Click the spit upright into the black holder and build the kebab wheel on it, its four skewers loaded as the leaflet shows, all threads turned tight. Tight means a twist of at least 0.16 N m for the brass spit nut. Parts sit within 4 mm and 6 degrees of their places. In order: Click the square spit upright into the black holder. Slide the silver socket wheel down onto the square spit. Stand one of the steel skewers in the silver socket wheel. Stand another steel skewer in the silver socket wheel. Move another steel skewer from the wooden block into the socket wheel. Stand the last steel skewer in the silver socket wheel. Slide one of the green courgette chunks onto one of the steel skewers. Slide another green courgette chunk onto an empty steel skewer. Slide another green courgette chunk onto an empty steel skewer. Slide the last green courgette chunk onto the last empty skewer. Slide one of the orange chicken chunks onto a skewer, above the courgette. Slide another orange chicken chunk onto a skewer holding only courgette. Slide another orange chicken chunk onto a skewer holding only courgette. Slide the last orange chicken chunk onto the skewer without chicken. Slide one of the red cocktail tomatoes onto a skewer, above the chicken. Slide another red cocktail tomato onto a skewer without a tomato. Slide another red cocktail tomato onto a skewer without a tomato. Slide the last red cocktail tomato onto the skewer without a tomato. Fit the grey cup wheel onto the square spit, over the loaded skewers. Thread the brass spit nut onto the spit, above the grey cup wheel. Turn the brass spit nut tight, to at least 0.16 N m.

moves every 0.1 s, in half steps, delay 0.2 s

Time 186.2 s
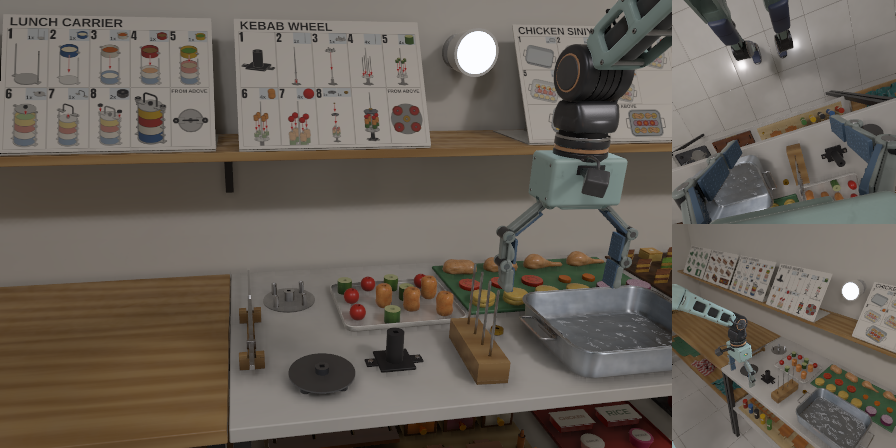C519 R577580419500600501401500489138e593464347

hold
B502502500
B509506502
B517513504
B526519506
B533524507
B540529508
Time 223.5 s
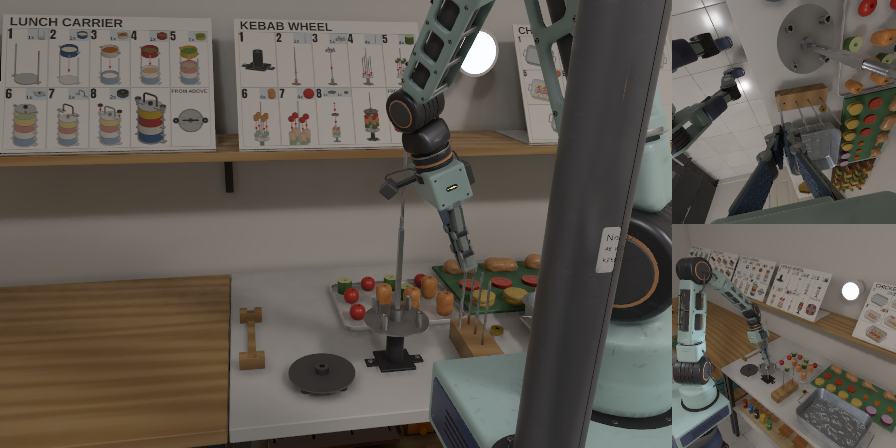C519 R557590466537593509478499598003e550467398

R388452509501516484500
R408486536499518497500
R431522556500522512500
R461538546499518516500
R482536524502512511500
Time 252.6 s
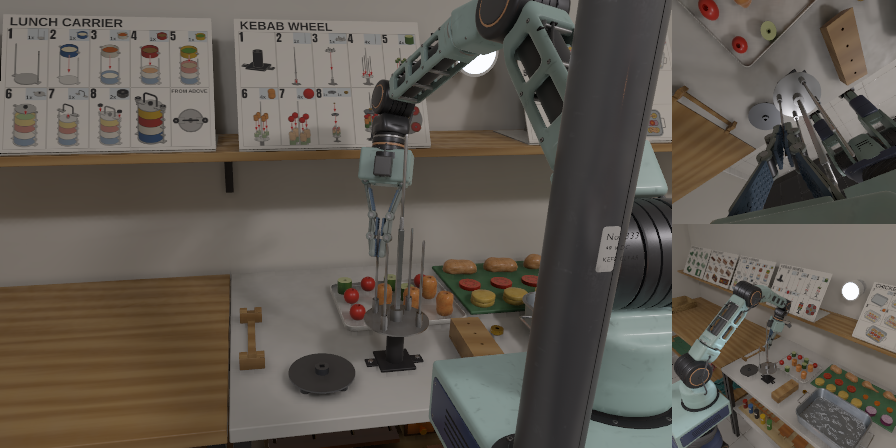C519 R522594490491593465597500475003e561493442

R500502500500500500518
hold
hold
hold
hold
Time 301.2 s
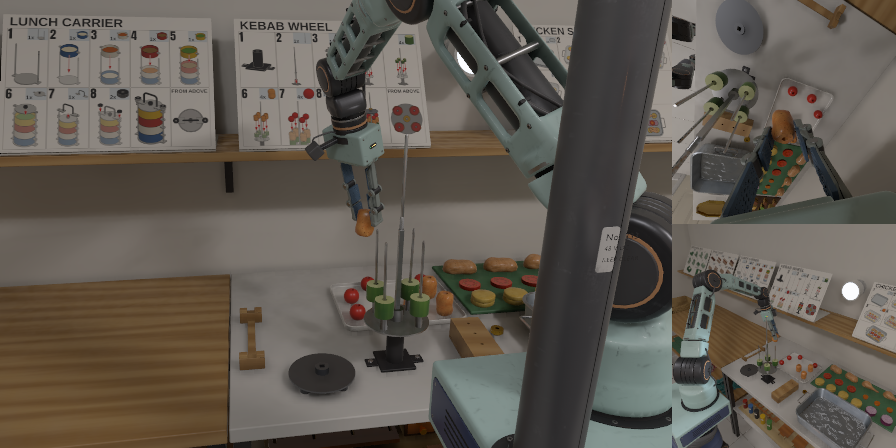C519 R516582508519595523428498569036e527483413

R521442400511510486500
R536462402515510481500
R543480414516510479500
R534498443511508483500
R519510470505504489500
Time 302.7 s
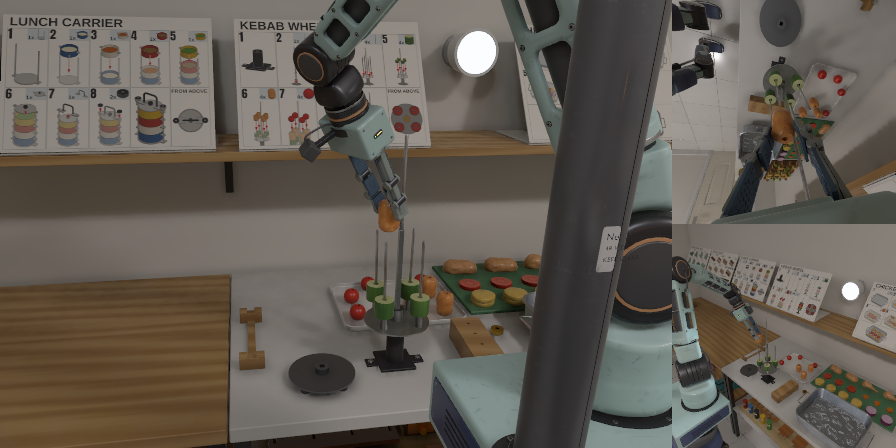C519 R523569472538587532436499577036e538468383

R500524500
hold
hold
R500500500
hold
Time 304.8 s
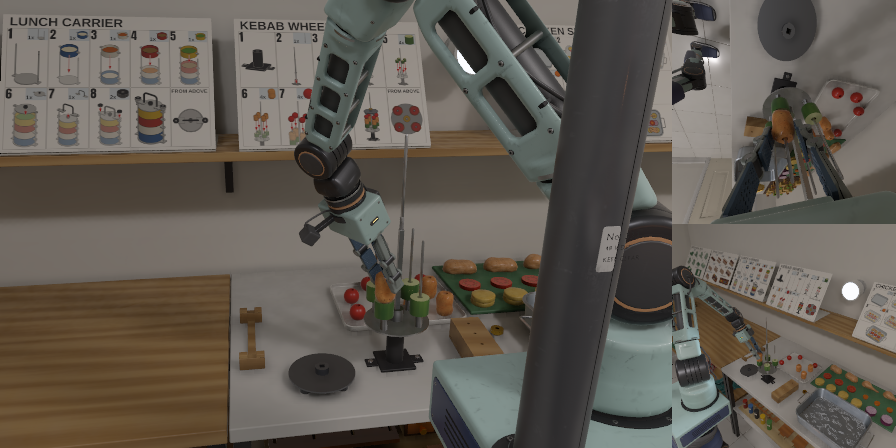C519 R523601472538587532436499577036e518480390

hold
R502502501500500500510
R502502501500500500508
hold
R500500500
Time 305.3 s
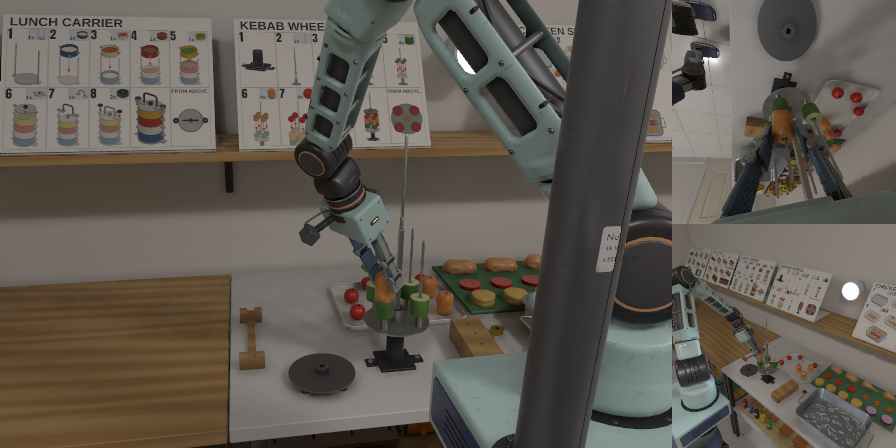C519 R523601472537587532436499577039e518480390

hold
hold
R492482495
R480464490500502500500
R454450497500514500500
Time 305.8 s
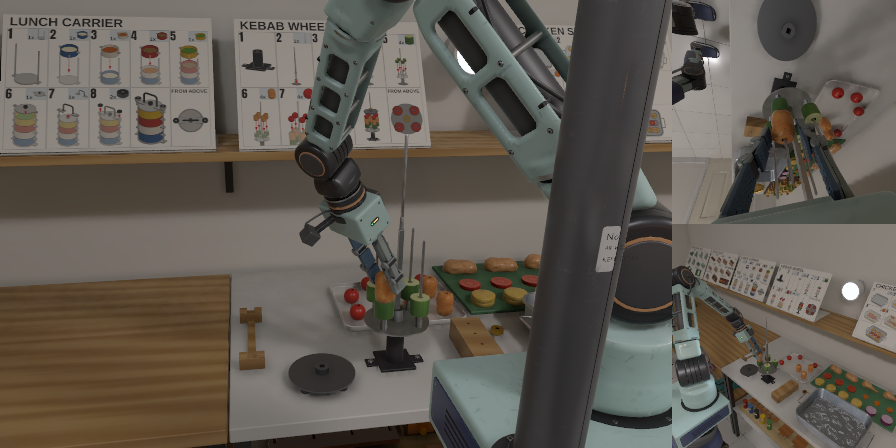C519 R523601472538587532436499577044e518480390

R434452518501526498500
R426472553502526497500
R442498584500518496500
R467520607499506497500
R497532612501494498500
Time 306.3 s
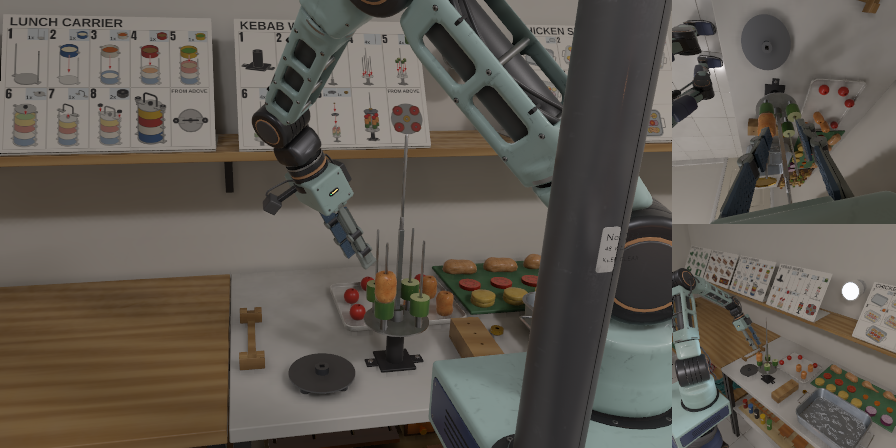C519 R509590478543586527449499586044e515483391

R527540607504492498500
R547544598504494498500
R558548591504496498500
R570550587505500496500
R577552580505504496500
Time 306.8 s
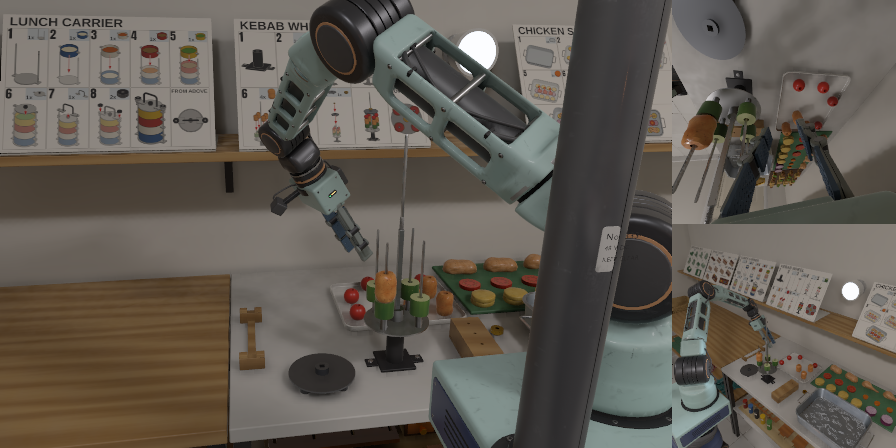C519 R512599506546584528447500585044e508500412

R579554574505504496500
R584558570505506496500
R580558565505508496500
R573558556505508496500
R561558546505506496500
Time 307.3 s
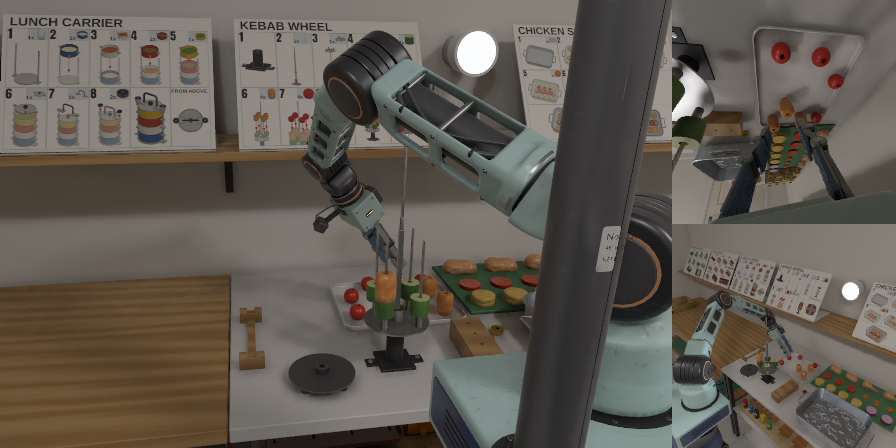C519 R533614526551581528452500588044e511514429

R538548529504504498500
R520534513
R507516504501500498500
R502504501
hold
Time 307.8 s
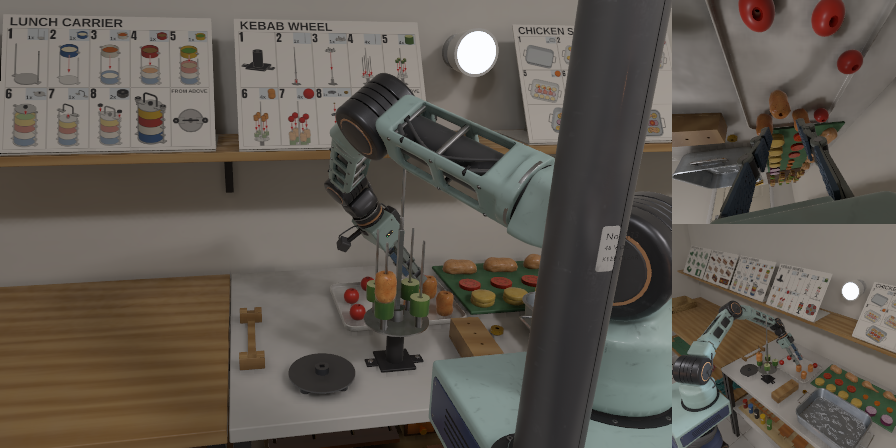C519 R544626535554579528456499590044e515528440

hold
hold
R500516500
R500532500502500501500
R501544503
R500546500
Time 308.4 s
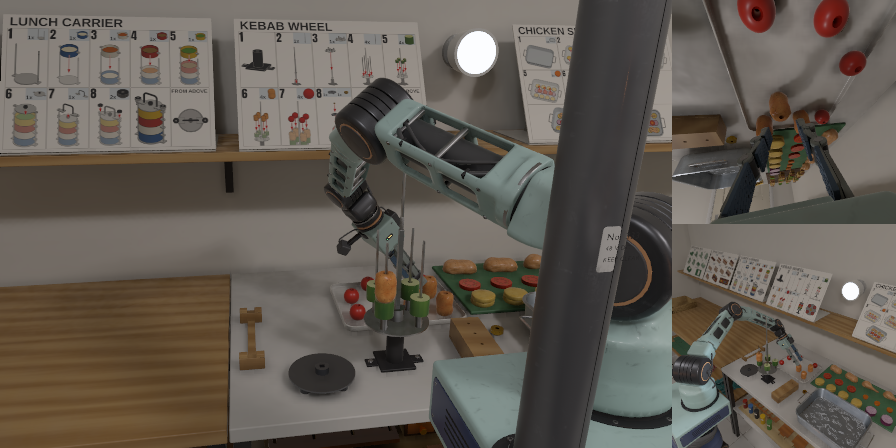C519 R544628535555579528456499590044e515529440

R500540500
R500526500
R500514500
hold
hold
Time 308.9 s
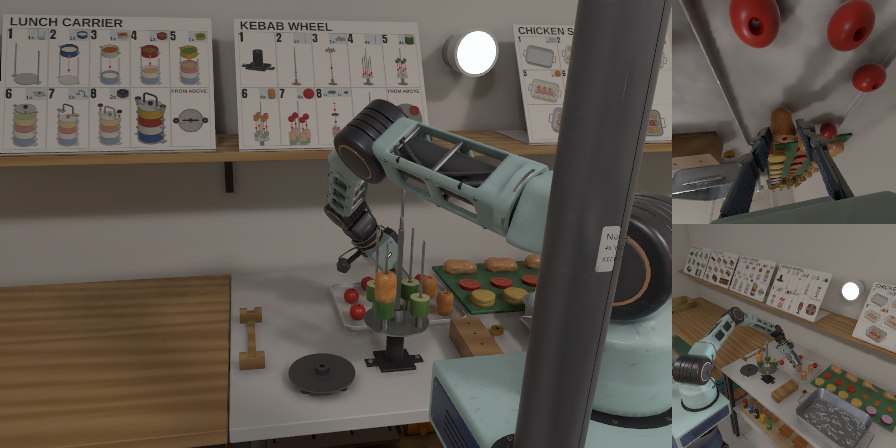C519 R544638535555579528456498590044e515537442

hold
hold
R500498500500500500487
hold
R500500500
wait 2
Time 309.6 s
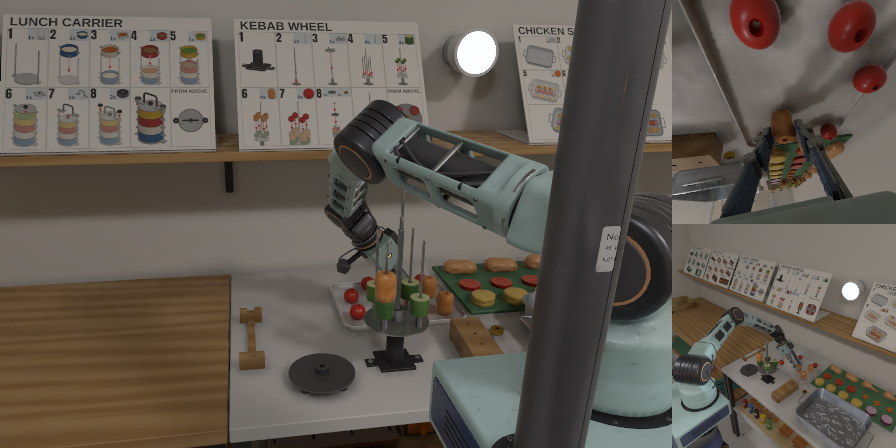C519 R544638535554579528456498590037e515537442

hold
R500480500
R497456498500502500500
R486424484498508503500
R472404470497514505500
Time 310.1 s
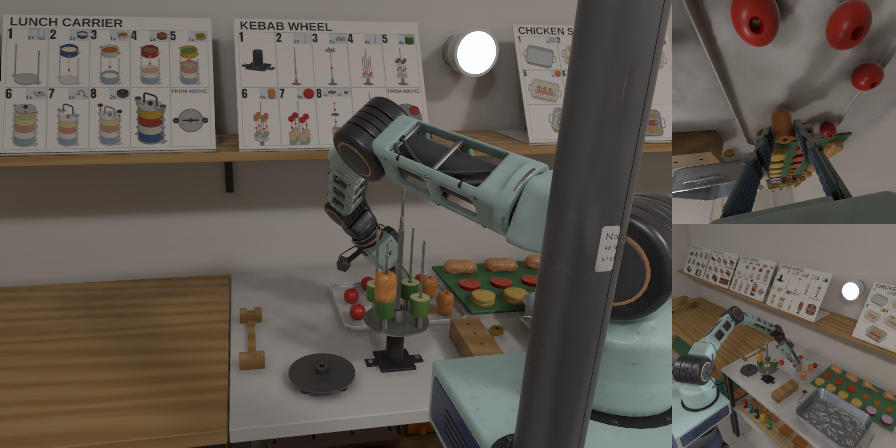C519 R544635535555579529456498590036e515536441

R464394460496516507500
R458394454496518507500
R458400450496518507500
R455398448496518507500
R458398447496518507500
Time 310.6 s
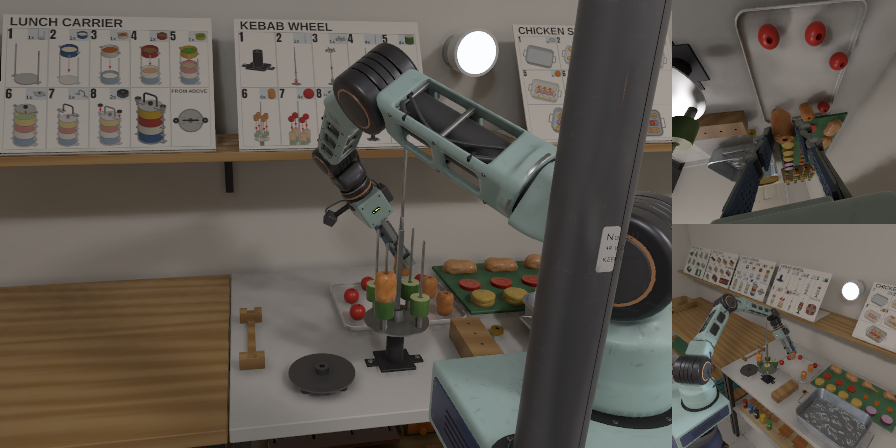C519 R536609526552583520468498595036e514518435

R456398446496518510500
R458398443497516508500
R463400443497516505500
R469404437497514501500
R474406429499514494500
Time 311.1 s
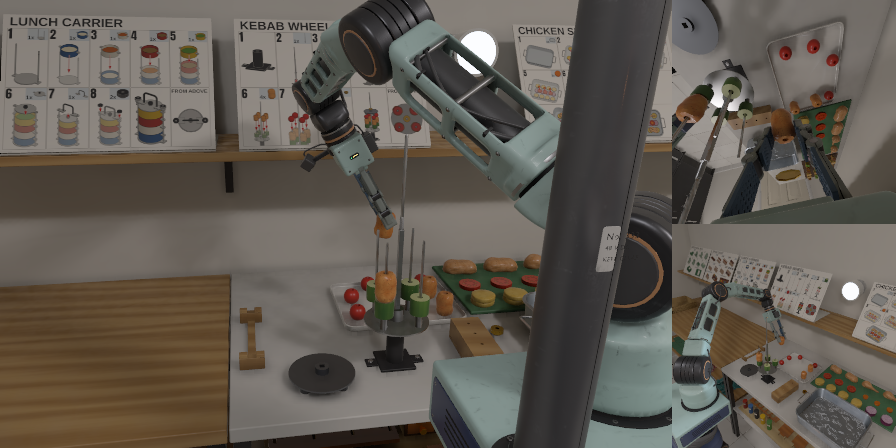C519 R524582511548587511482498598036e516501424

R484424421500516486500
R493446422500518478500
R499478445500516478500
R502502468500512486500
R501510487
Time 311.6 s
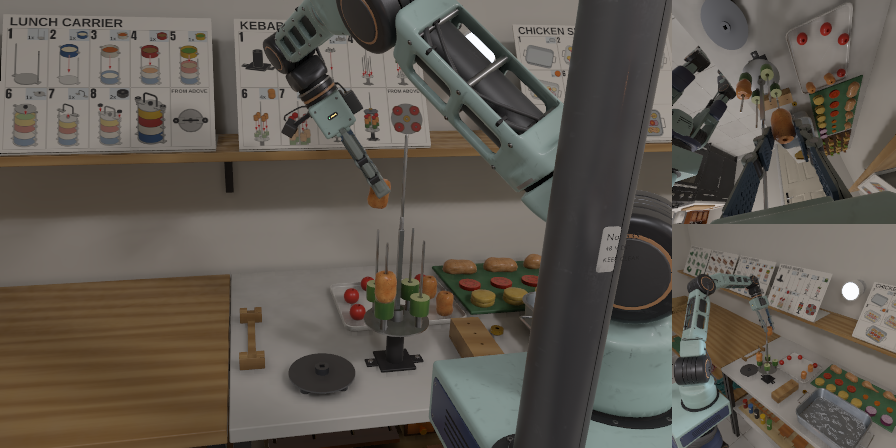C519 R520563492557582504495499600036e515492411

hold
hold
hold
hold
R497516501
R497532501498500499500
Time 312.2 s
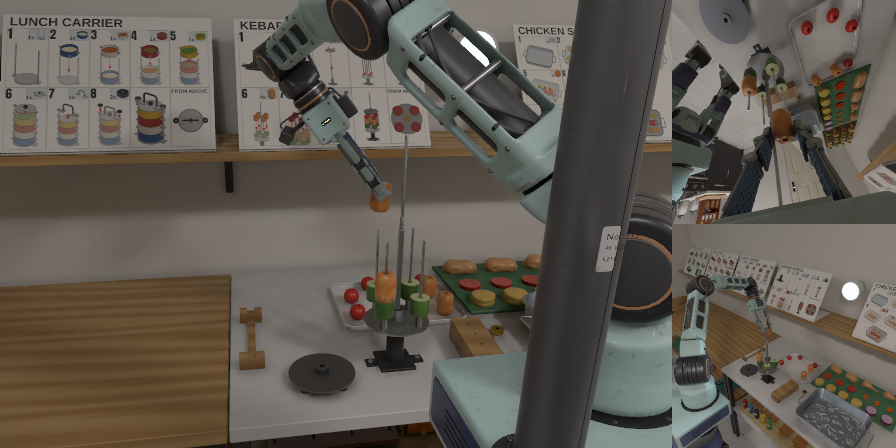C519 R520564489561580501499499600036e512493410

R497542501
R499542502
R500532500
R500522500
R500512500
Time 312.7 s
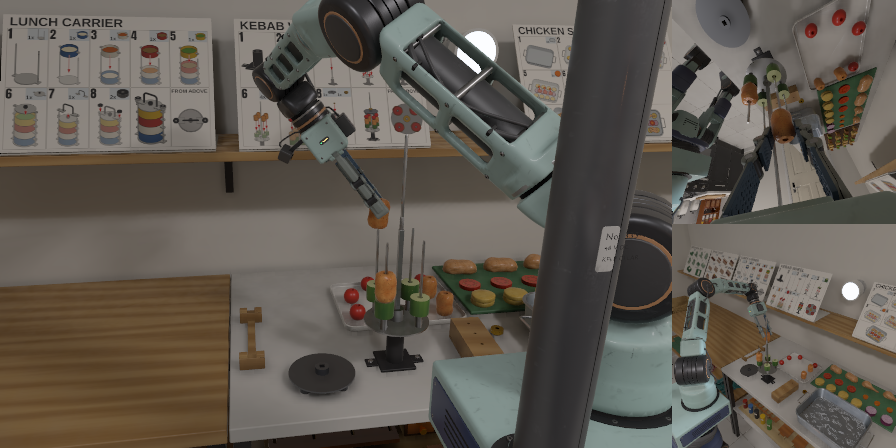C519 R519573489561579501499500600036e510497411

hold
hold
hold
R498520499
R500546500
R500576500
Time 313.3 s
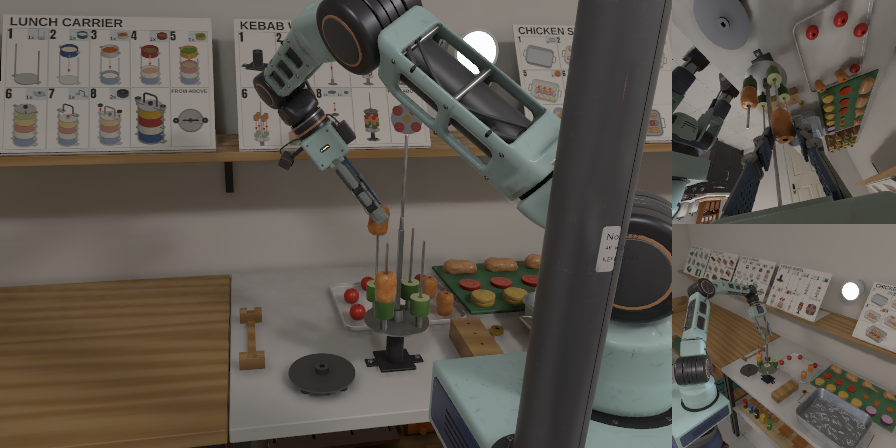C519 R519575489561579501499500600036e510497411

R501590498
R503586499
R500566500502500501500
R498542499
R501528498
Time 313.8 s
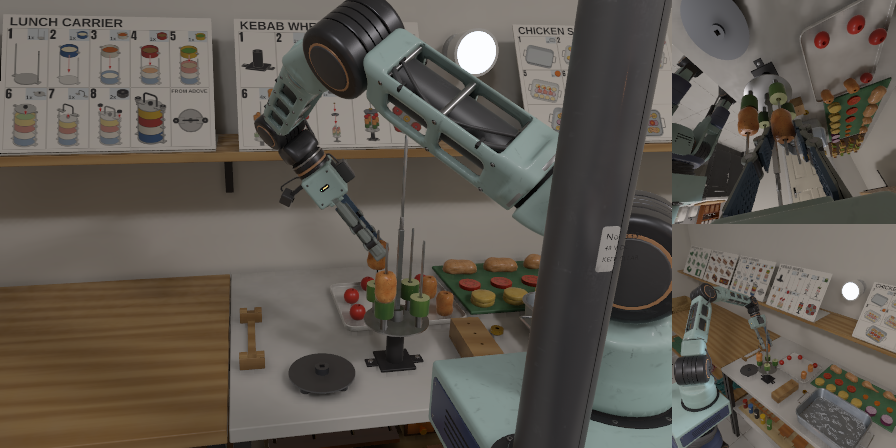C519 R520594489562579501499500600036e505505414

R500514500
hold
hold
hold
R500502500500500500510
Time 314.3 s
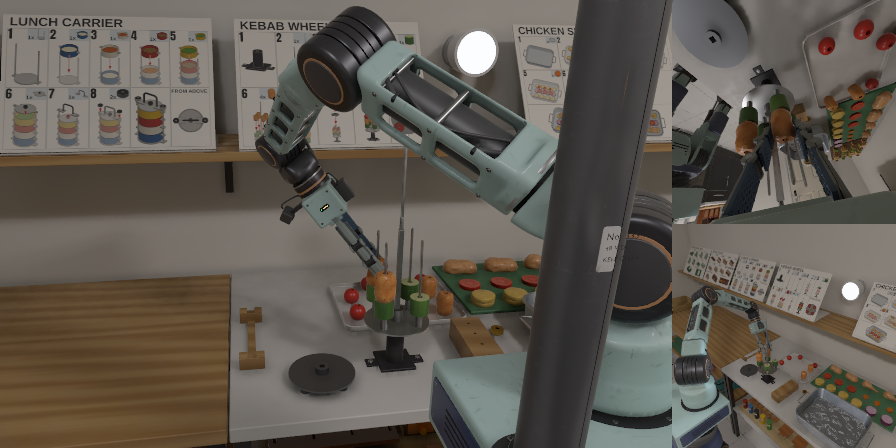C519 R519601489561579501500499600036e504508415

R500502500500500500508
hold
hold
hold
hold
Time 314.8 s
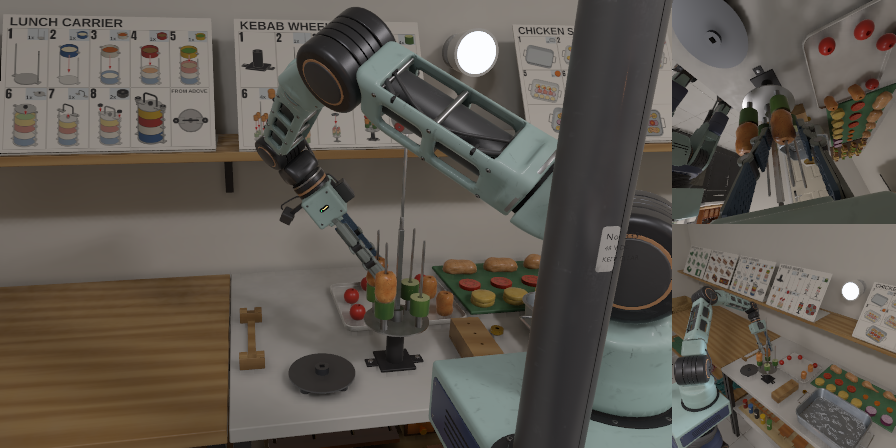C519 R519601489561579501500499600044e504508415

R487482499
R471460501
R454432509500492504500
R450414523498484511500
R474414548497474519500
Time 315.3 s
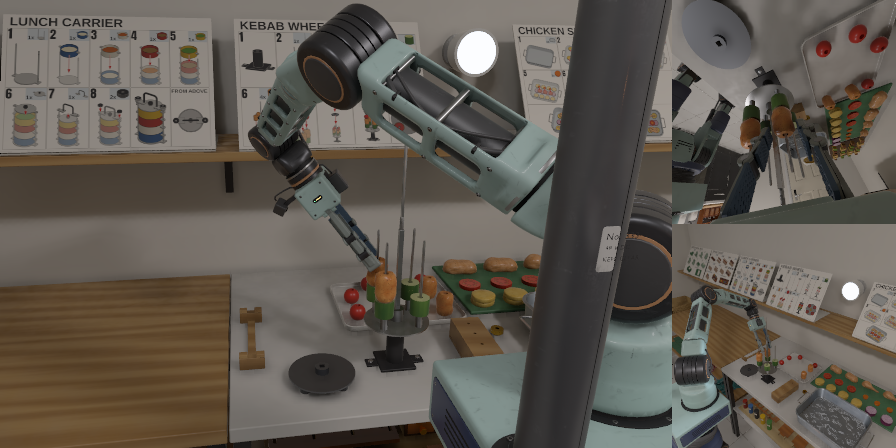C519 R515595489561579502499499600044e504507414

R509428575495464527500
R544456592493456529500
R567488592494452525500
R580512586493448519500
R587524579493446515500
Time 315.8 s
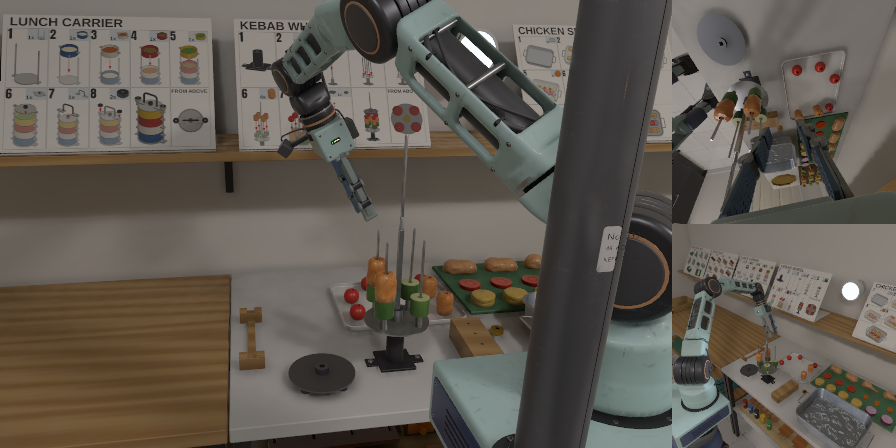C519 R516577506541590514468500595044e516495417

R591534570496446510500
R588542559498446506500
R585548545499444502500
R585554535500444500500
R579562522503446499500
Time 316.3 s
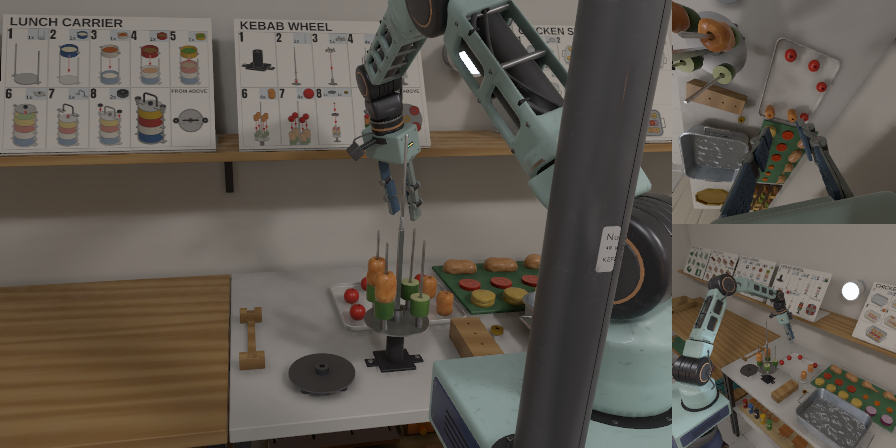C519 R539585525522594525426500568044e534488427

R575572512504446500500
R566588504506448499500
R561604501506452499500
R540606497504464500500
R527602496502474501500
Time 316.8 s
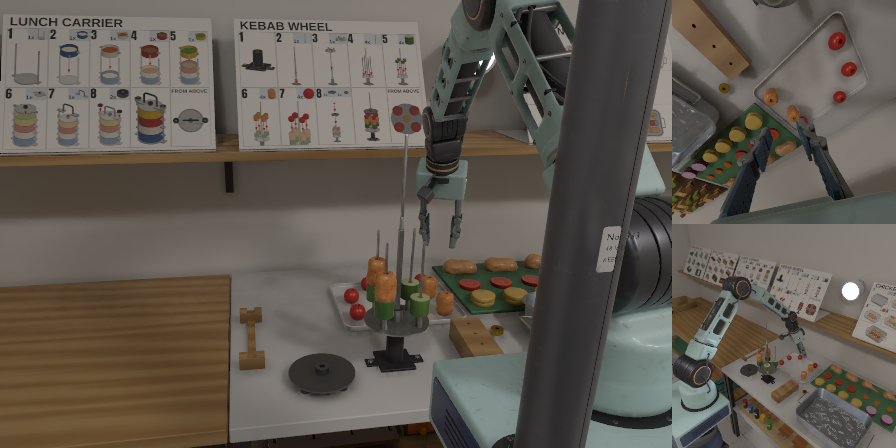C519 R559605530509593536403500524044e553487435

R510576495500484500500
R504550498
R500522500
R500506500
hold
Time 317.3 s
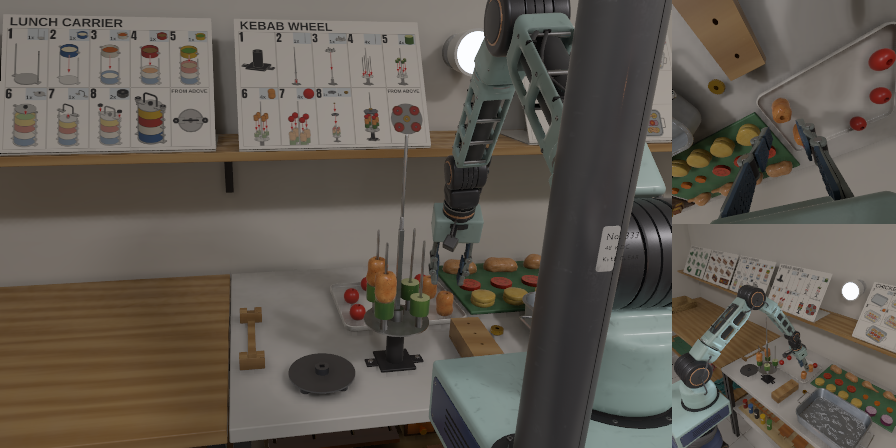C519 R564625530503592538400500507044e563496445

hold
hold
R500516500500498500500
R500532500
R500544500
R500546500
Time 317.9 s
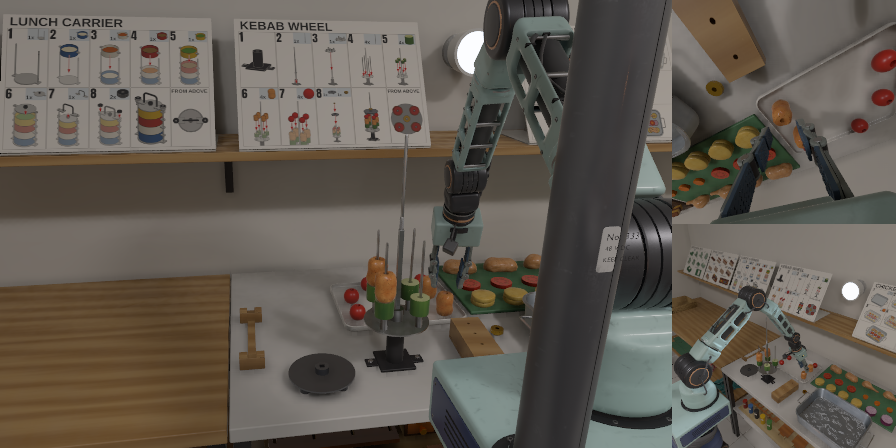C519 R564628530502593538400500506044e563497446

R500538500
R500526500
R500512500
R500504500
hold
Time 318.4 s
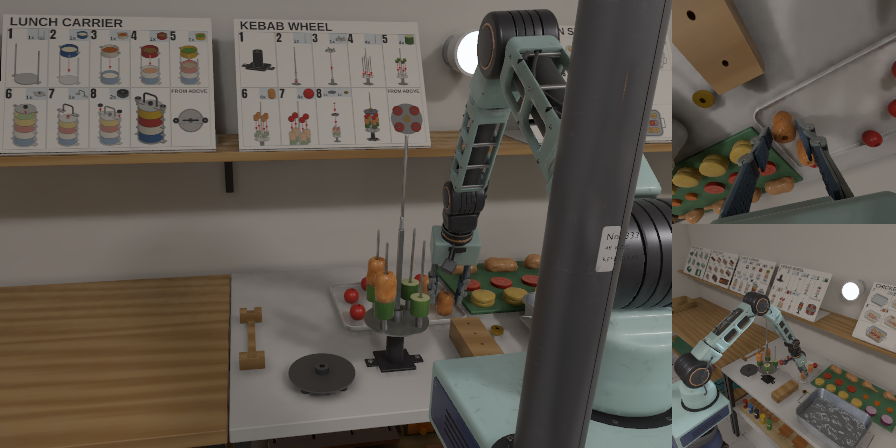C519 R564638530502593538400500506044e563504450

hold
R500500500500500500488
hold
hold
hold
hold
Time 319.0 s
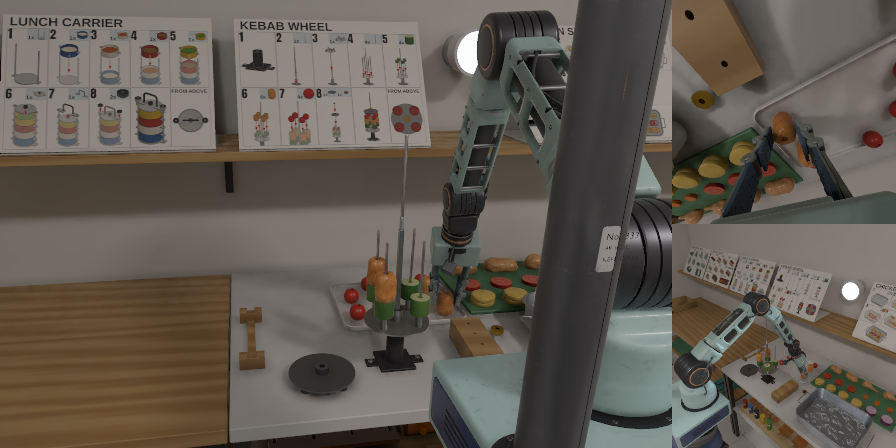C519 R564638530502592538400500506037e563504450

hold
R500476500500498500500
R497450498499494502500
R485416493494478501500
R475392487488462500500
R467382481483452496500
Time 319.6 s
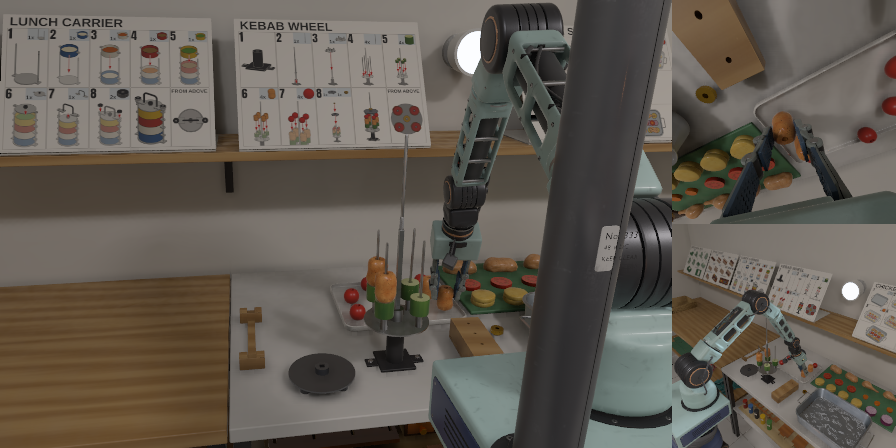C519 R564632530501592538400500504036e564500448

R462380478482448495500
R462382474483446496500
R465384469486446496500
R471384463490446496500
R473384457494444498500
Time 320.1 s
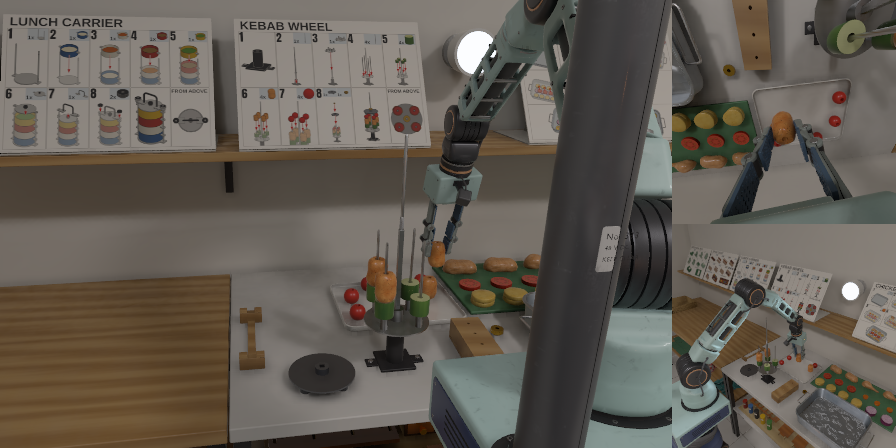C519 R555602524492597524407501462036e575486437

R477390450497444501500
R480404449501446503500
R478420446503446507500
R477436443504446509500
R475452442504446512500
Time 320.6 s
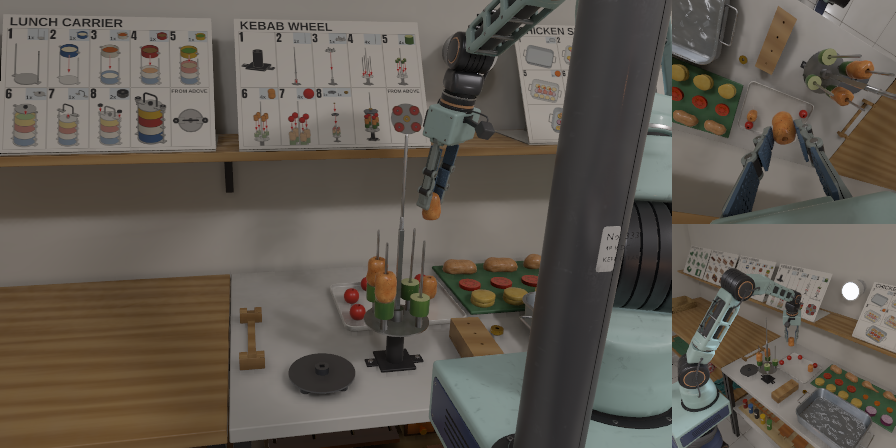C519 R549573512484598515438502422036e580475422

R471468441503448514500
R470486446502450515500
R472500454500452514500
R480510468500462512500
R489514484498476506500
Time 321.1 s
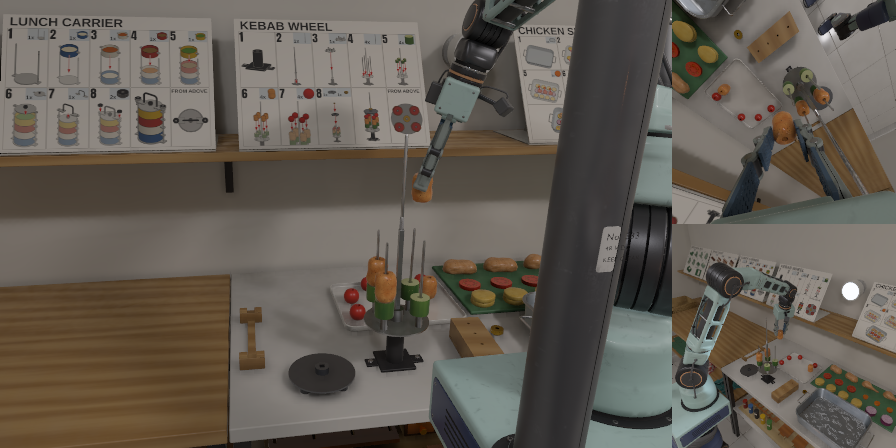C519 R542562497469595507482502402036e584469411

R495510492
hold
R500500500500500500500
R500500500
hold
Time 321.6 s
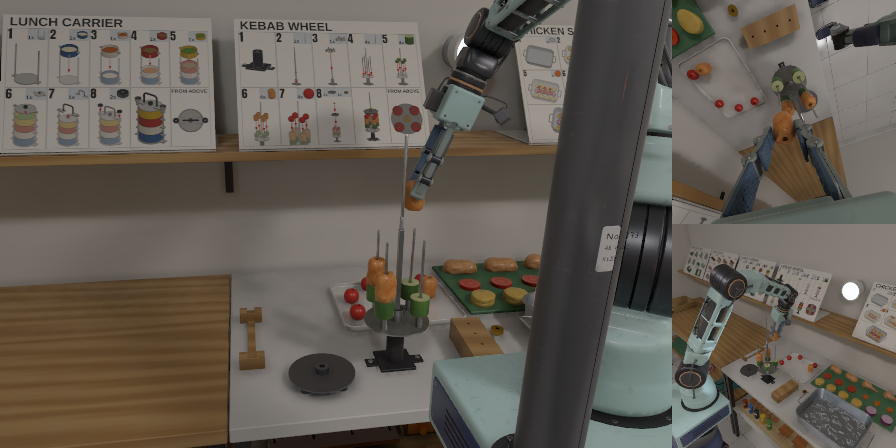C519 R539564492463593500502500400036e587470413

hold
hold
R503516499
R506532499
R504540500
R502540501
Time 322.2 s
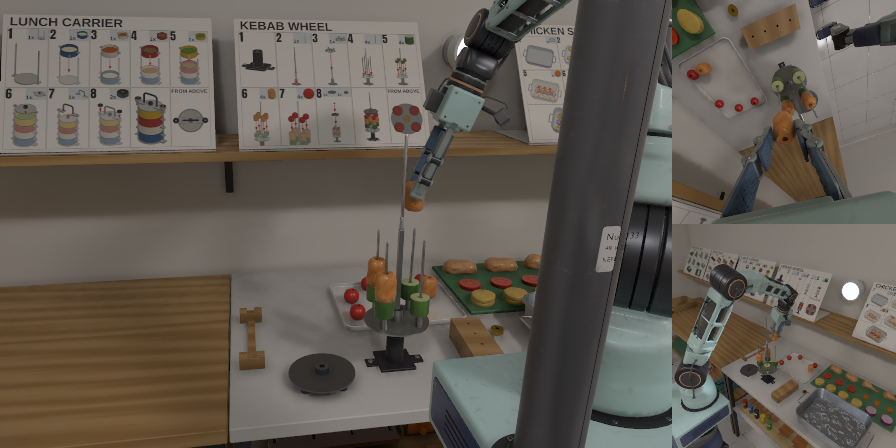C519 R539565492463593500502500400036e587470413

R500534500
R500522500
R501512498
hold
hold
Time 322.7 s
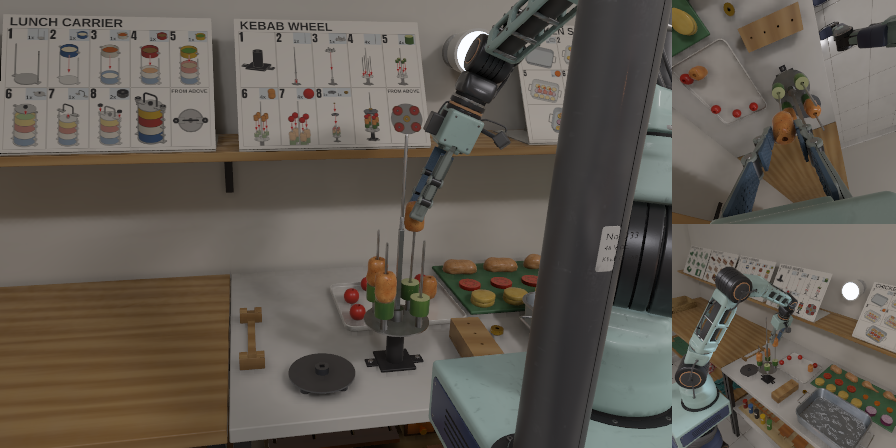C519 R539574492463593500502500400036e588473417

hold
R499520502
R499546502
R499574502
R497592501
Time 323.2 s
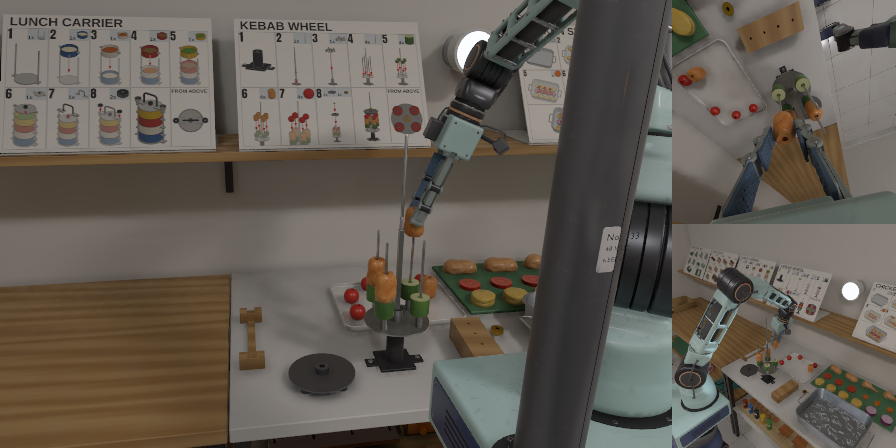C519 R539578492463593500502500400036e589473417

R497584501
R500564500
R500542500
R500528500
R500514500
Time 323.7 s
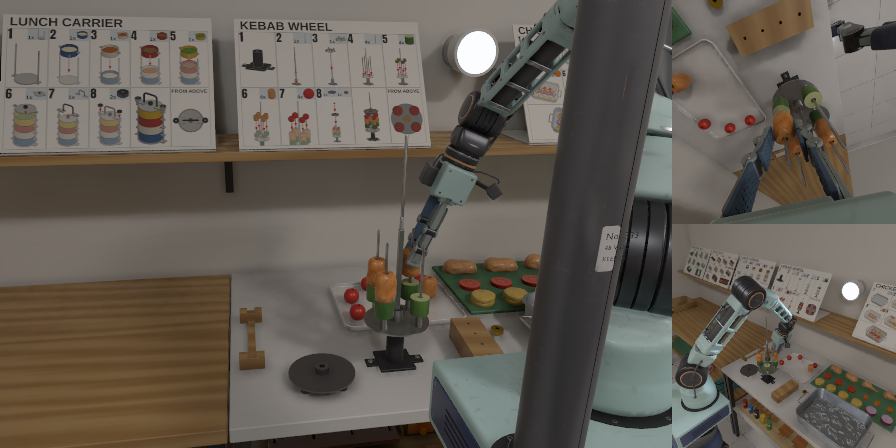C519 R539598492463593499502500400036e591480428

hold
hold
hold
R500502500500500500510
R500502500500500500508
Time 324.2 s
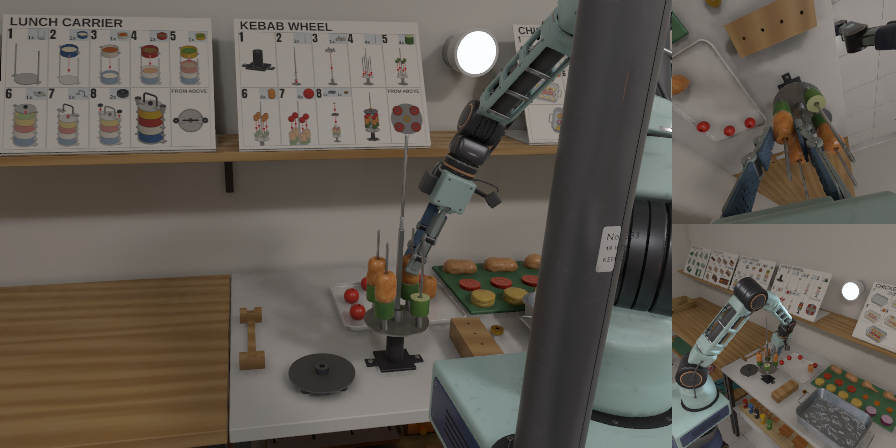C519 R539601492463593500502501400036e592482429

hold
hold
hold
hold
R507480500
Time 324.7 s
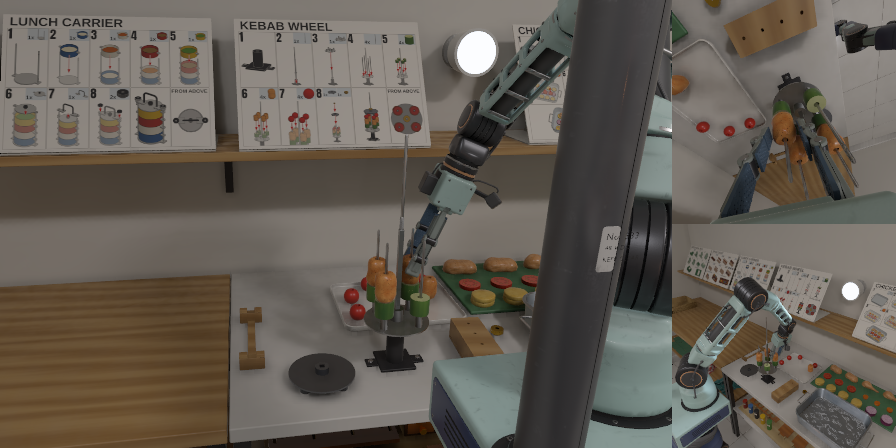C519 R539601492463593500502501400044e592482429

R518462505
R542456524500502507500
R560468550499506516500
R567494578499514523500
R559520594501522529500
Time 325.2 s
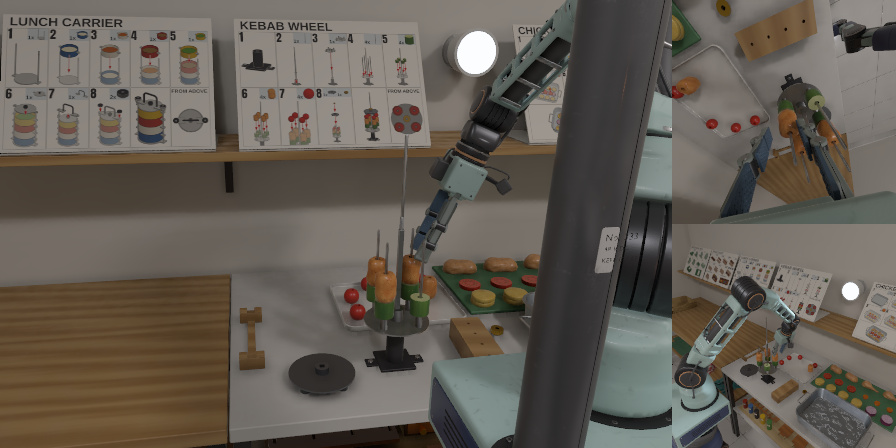C519 R545594496460592501500501400044e594480427

R538542600502528527500
R527552607505534522500
R517558608506534513500
R511560602504530505500
R508568602500522496500
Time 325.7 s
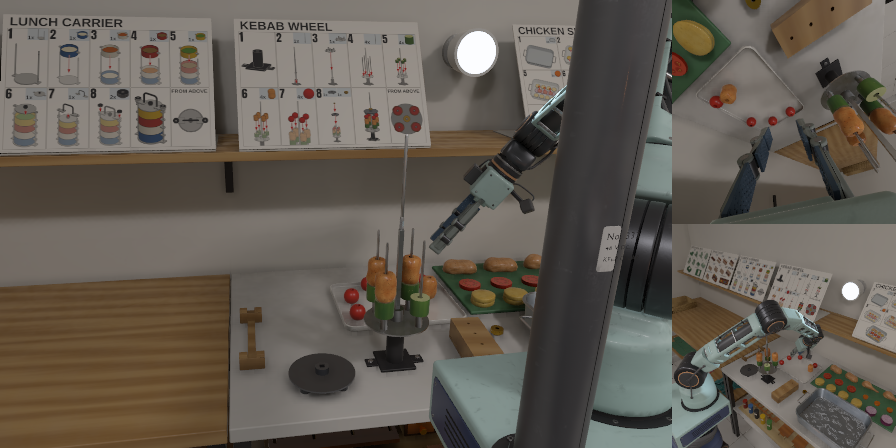C519 R557602522442581513477500403044e610498437

R507572597498516489500
R504574588495512485500
R503568570496508483500
R502552546499506487500
R498536525500504493500
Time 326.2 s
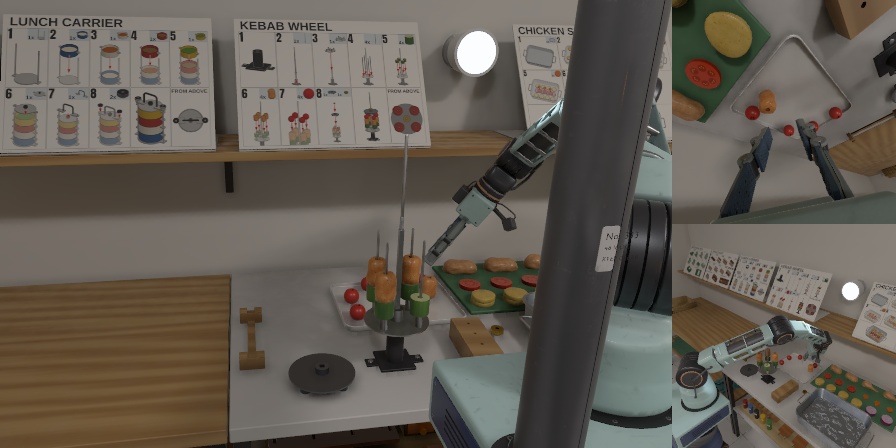C519 R559619547450584519463499407044e602520453

R501518510
hold
hold
hold
hold
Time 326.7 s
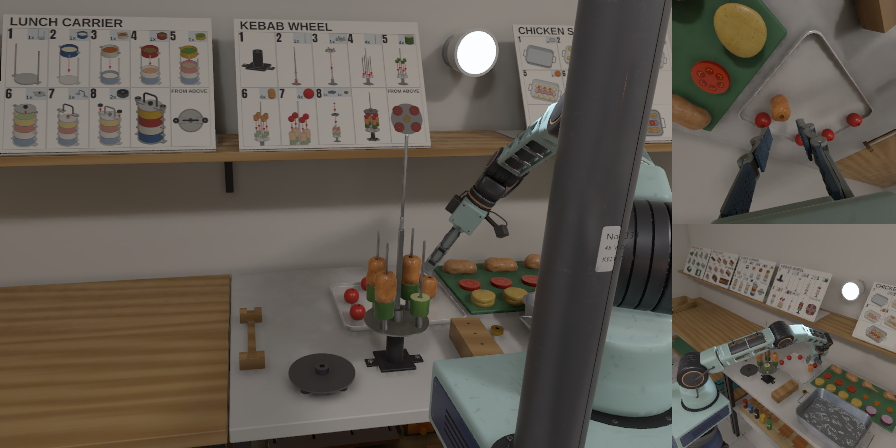C519 R560626552454587520461500408044e596530458

R499516502
R499532502501502498500
R500544500
R500546500
R500540500
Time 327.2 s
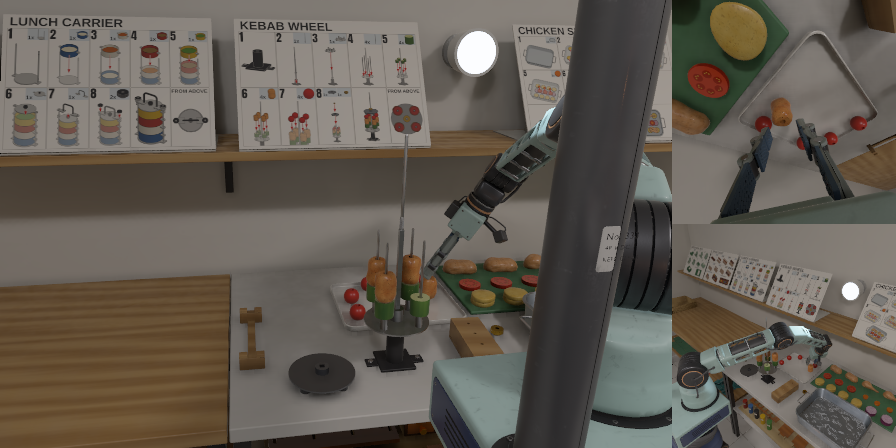C519 R559630552455587521460501408044e595531459

R500526500
R500512500
hold
hold
hold
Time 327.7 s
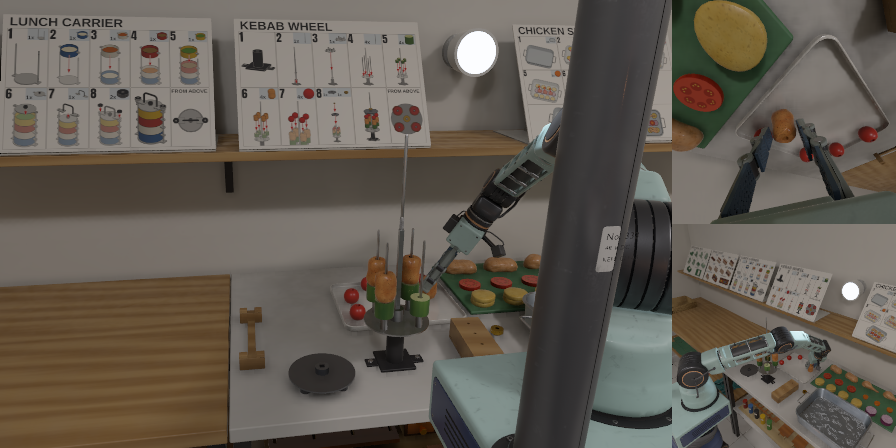C519 R559638552455587521460501408044e595537460

R500500500500500500487
hold
hold
hold
hold
hold
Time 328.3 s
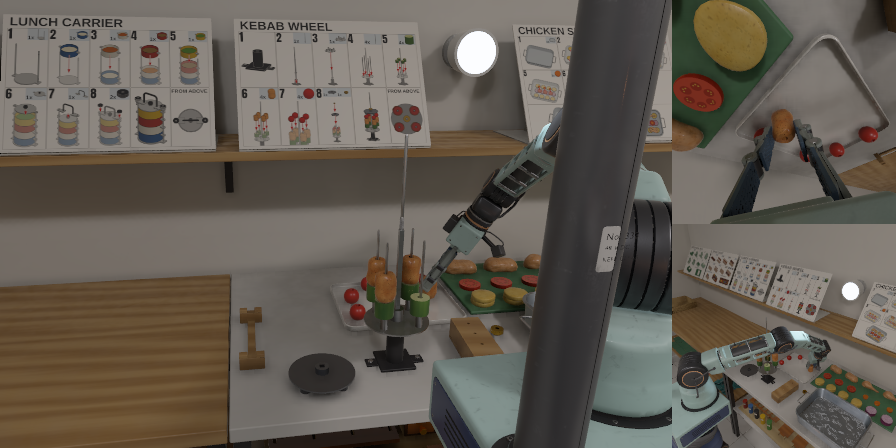C519 R559638552455587521460501408035e595537460

R501480498
R500454493500498500500
R496424469498496496500
R490408441497494493500
R488400426495492492500
R487406423494492491500e484388450
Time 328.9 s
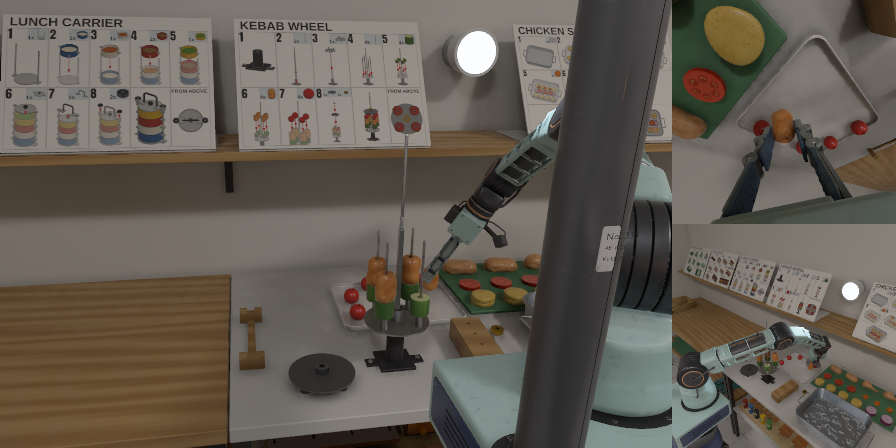C519 R559629549456587520461501408034e596528458

R486408422494490491500e479396447
R484406421495490492500e479402439
R485402419495488492500
R483406418494486494500
R482408420496484495500
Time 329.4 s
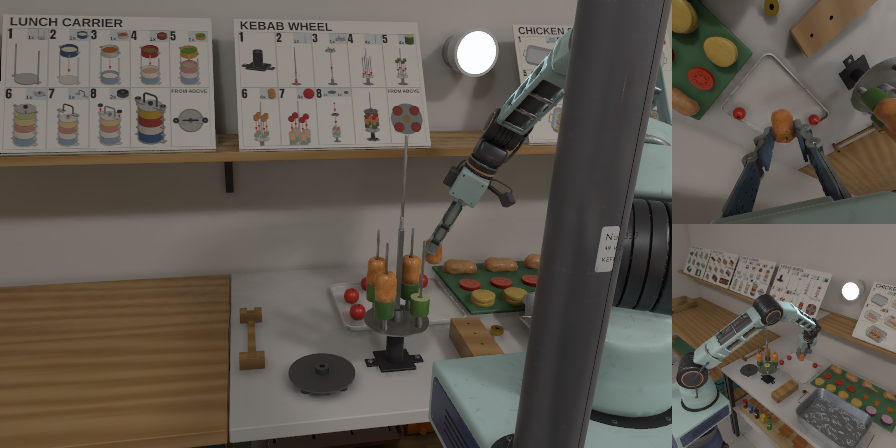C519 R556603529462591516467502406034e593496443

R479408421497482498500
R477410417497478501500
R473414412498474503500
R470424405499476509500
R469434400499478513500
